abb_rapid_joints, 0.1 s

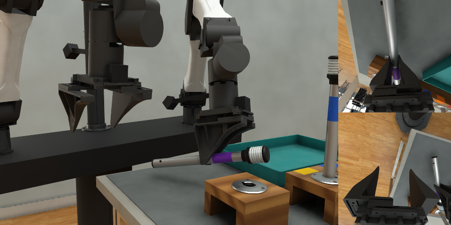R joints 19 21 84 79 91 19, 350 -188 139, -5 -3 -100, 0 100 -3, 75. L joints 33 37 78 45 90 54, 443 4 60, 28 -19 -94, -30 91 -27, 18. Camera 918 -444 260, -79 59 -16, 60 80 0
T_ROB_R: MoveAbsJ [18.9,20.9,83.7,78.6,90.8,18.8], vmax, fine, tool0;
T_ROB_R: g_MoveTo 75.0;
T_ROB_L: MoveAbsJ [33.5,36.8,78.5,45.1,89.9,53.5], vmax, fine, tool0;
T_ROB_L: g_MoveTo 17.8;

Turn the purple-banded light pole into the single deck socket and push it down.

T_ROB_L: MoveAbsJ [33.5,34.9,82.4,38.0,90.0,48.3], vmax, fine, tool0;
T_ROB_L: g_MoveTo 7.8;
